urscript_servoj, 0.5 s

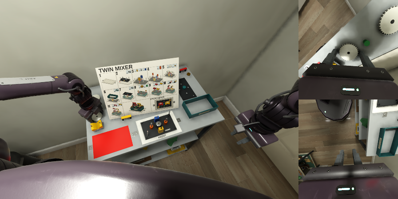R joints 118 78 -123 132 -81 0 25, 339 -304 192, 0 0 -100, 89 46 0, 26. L joints 85 65 -121 96 -54 -6 12, 415 370 15, 0 0 -100, 95 -30 0, 74. Torso joints 840. Base. Head 9 56. Camera 125 12 690, 56 9 -83, 16 -99 0
servoj([2.0515, 1.3598, -2.1500, 2.3007, -1.4218, -0.0057, 0.4340]) # right
rq_move(194) # right
servoj([1.4767, 1.1262, -2.1150, 1.6702, -0.9451, -0.1014, 0.2138]) # left
rq_move(83) # left
set_torso([0.840])
set_base([0.000, 0.000, 0.0000])
set_head([0.1598, 0.9688])

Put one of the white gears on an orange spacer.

servoj([1.4762, 1.1279, -2.1143, 1.6729, -0.9440, -0.1043, 0.2137]) # left
rq_move(148) # left
set_base([0.000, 0.000, -0.0003])
set_head([0.1573, 0.9689])
